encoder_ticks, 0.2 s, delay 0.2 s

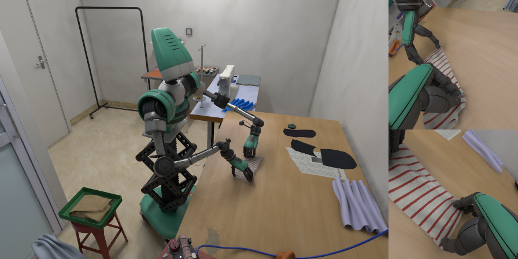R joints 29 39 -45 111 18 -71 46, 494 -134 816, 2 1 -100, 100 8 2, 71, tips 15 16 124, 21 102 125, 4 104 126, -13 102 122, -27 98 106. L joints 57 29 -61 73 93 -73 -72, 498 66 816, -1 -3 -100, 19 98 -3, 0, tips 14 -40 125, 21 -52 126, 2 -50 126, -12 -47 122, -28 -49 109. Torso joints 275. Base. Camera 616 -1192 1731, -30 81 -51, 94 34 -1
2379,2489,1541,3307,2253,1246,2570,71,15,16,124,21,102,125,4,104,126,-13,102,122,-27,98,106,2697,2383,1355,2878,3107,1219,1229,0,14,-40,125,21,-52,126,2,-50,126,-12,-47,122,-28,-49,109,275,0,0,2048

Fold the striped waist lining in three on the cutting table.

2377,2489,1541,3307,2251,1248,2571,73,15,15,125,21,104,125,4,103,125,-12,102,122,-27,99,105,2708,2389,1362,2887,3111,1202,1240,0,18,-72,110,19,-34,118,5,-40,120,-12,-47,122,-28,-49,109,274,0,0,2048
